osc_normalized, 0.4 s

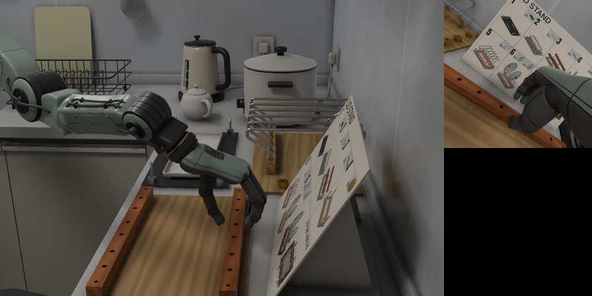R 676 -564 72, 14 -4 -99, 95 -27 15, 40, tips 20 27 149, 27 85 150, 5 86 150, -16 86 145. Base. Camera 467 -1538 583, 18 92 -35, 98 -19 -1

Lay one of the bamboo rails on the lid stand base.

[-0.004, -0.003, -0.056, 0.000, 0.000, 0.000, 0.30, 0.000, 0.000, 0.000, 0.000, 0.000, 0.000, 0.000, 0.000, 0.000, 0.000, 0.000, 0.000, 0.000, 0.000, 0.000]
